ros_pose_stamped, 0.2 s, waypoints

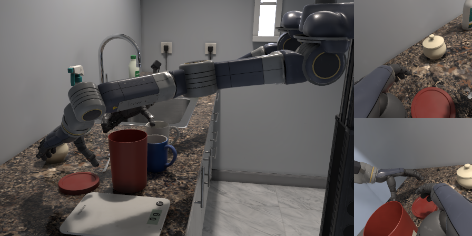R 581 205 152, -23 86 -47, 97 26 0, 96, tips 15 -21 118, 21 115 119, 4 116 120, -13 115 117, -28 113 96. L 698 329 91, -3 -31 -95, -97 25 -5, 96, tips 15 25 116, 21 -118 117, 4 -119 118, -13 -119 114, -28 -116 94. Camera 297 1113 466, 15 -94 -30, -99 -16 0
right_pose: {position: {x: 0.5807, y: 0.2047, z: 0.1519}, orientation: {x: -0.521, y: -0.680, z: -0.316, w: 0.409}}
right_gripper: {position: 0.0960}
right_thumb: {thumb_x: 0.0149, thumb_y: -0.0206, thumb_z: 0.1179}
right_index: {index_x: 0.0209, index_y: 0.1147, index_z: 0.1193}
right_middle: {middle_x: 0.0041, middle_y: 0.1156, middle_z: 0.1203}
right_ring: {ring_x: -0.0126, ring_y: 0.1153, ring_z: 0.1167}
right_little: {little_x: -0.0283, little_y: 0.1126, little_z: 0.0964}
left_pose: {position: {x: 0.6982, y: 0.3293, z: 0.0914}, orientation: {x: 0.600, y: -0.785, z: 0.114, w: 0.108}}
left_gripper: {position: 0.0960}
left_thumb: {thumb_x: 0.0150, thumb_y: 0.0245, thumb_z: 0.1164}
left_index: {index_x: 0.0210, index_y: -0.1179, index_z: 0.1167}
left_middle: {middle_x: 0.0039, middle_y: -0.1188, middle_z: 0.1179}
left_ring: {ring_x: -0.0126, ring_y: -0.1193, ring_z: 0.1141}
left_little: {little_x: -0.0281, little_y: -0.1158, little_z: 0.0935}

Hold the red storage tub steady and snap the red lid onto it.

right_pose: {position: {x: 0.5805, y: 0.2050, z: 0.1514}, orientation: {x: -0.521, y: -0.680, z: -0.316, w: 0.409}}
right_thumb: {thumb_x: 0.0148, thumb_y: -0.0210, thumb_z: 0.1178}
right_index: {index_x: 0.0209, index_y: 0.1151, index_z: 0.1191}
right_middle: {middle_x: 0.0040, middle_y: 0.1157, middle_z: 0.1203}
right_little: {little_x: -0.0286, little_y: 0.1122, little_z: 0.0962}
left_pose: {position: {x: 0.6978, y: 0.3289, z: 0.0916}, orientation: {x: 0.600, y: -0.785, z: 0.114, w: 0.108}}
left_thumb: {thumb_x: 0.0151, thumb_y: 0.0247, thumb_z: 0.1163}
left_index: {index_x: 0.0213, index_y: -0.1179, index_z: 0.1164}
left_middle: {middle_x: 0.0039, middle_y: -0.1191, middle_z: 0.1178}
left_ring: {ring_x: -0.0127, ring_y: -0.1192, ring_z: 0.1141}
left_little: {little_x: -0.0282, little_y: -0.1166, little_z: 0.0928}
